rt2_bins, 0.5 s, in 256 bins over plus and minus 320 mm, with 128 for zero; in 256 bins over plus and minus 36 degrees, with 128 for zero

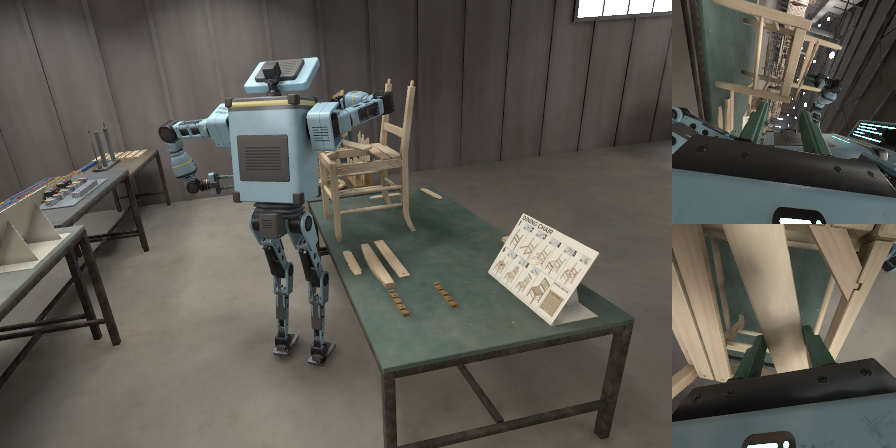R 445 -186 1100, 12 -9 -99, -75 64 -15, 51. L 169 391 945, 49 -87 0, 0 0 100, 44. Base. Camera -1735 -884 1517, 87 32 -36, 31 -95 -8

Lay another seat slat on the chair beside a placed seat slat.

0 128 127 124 128 128 127 159 128 128 128 128 128 128 153 129 128 127
